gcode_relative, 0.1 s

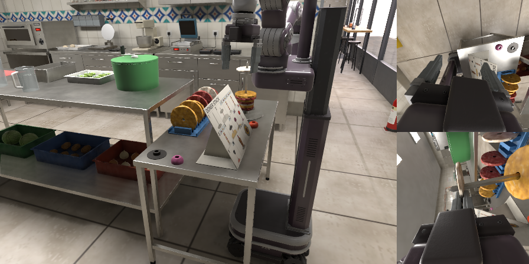R 198 -369 1003, 93 36 -5, -5 -1 -100, 8. L 125 477 1169, 2 10 -99, 93 -36 -1, 94. Base. Camera -49 1300 1328, 33 -85 -41, -94 -35 -3

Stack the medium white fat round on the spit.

T1 G91 G1 X-0.2 Y-0.2 Z-27.3 A0.0 B0.0 C0.0 S0.0
